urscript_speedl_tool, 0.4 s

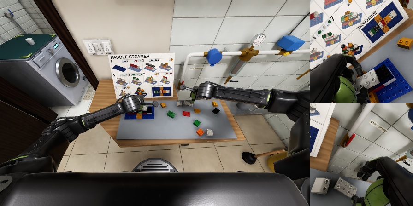R 246 538 421, -1 100 1, 32 -1 95, 42, tips 15 18 124, 24 75 126, 6 75 125, -10 40 66, -21 39 60. L -86 544 354, -1 100 1, 1 1 -100, 15, tips 18 -25 107, 22 -66 109, 6 -45 63, -10 -43 56, -22 -42 51. Base. Head 0 54. Camera 609, 0 81 59, 100 0 0

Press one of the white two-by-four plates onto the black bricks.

speedl(in_tool([-0.002, 0.001, 0.018, 0.00, 0.00, 0.00]), a=5) # right
rq_move(144) # right
set_thumb([0.000, 0.000, 0.000]) # right
set_index([0.000, 0.000, 0.000]) # right
set_middle([0.000, 0.000, 0.000]) # right
set_ring([0.000, 0.000, 0.000]) # right
set_little([0.000, 0.000, 0.000]) # right
speedl(in_tool([0.000, 0.000, 0.000, 0.00, 0.00, 0.00]), a=5) # left
rq_move(254) # left
set_thumb([0.000, 0.000, 0.000]) # left
set_index([0.000, 0.000, 0.000]) # left
set_middle([0.000, 0.000, 0.000]) # left
set_ring([0.000, 0.000, 0.000]) # left
set_little([0.000, 0.000, 0.000]) # left
set_base([0.000, 0.000, 0.000])
set_head([0.00, 0.00])
